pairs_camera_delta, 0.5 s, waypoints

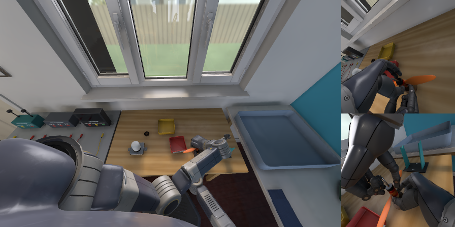R 180 245 762, -24 -30 92, 96 -22 17, 4, tips 15 33 124, 16 59 125, 7 45 63, -10 43 56, -22 42 51. L 176 212 733, 1 63 77, 58 62 -52, 29, tips 15 -25 125, 24 -69 126, 6 -68 126, -10 -40 66, -21 -39 59. Base. Camera 786, 0 -63 -78

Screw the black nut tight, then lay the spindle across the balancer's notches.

R: position x=+0 y=+0 z=+0 grip=-4 thumb thumb_x=+5 thumb_y=+32 thumb_z=-15 index index_x=+7 index_y=-32 index_z=-18 ring ring_x=+0 ring_y=+0 ring_z=+0 little little_x=+0 little_y=+0 little_z=+0 | L: position x=+1 y=+0 z=-1 rotation rx=-0.1 ry=-25.8 rz=-30.5 grip=-1 thumb thumb_x=+0 thumb_y=+0 thumb_z=+0 ring ring_x=+0 ring_y=+0 ring_z=+0 little little_x=+0 little_y=-1 little_z=-1 | base forward=+0 left=+0 turn_left=+0.0
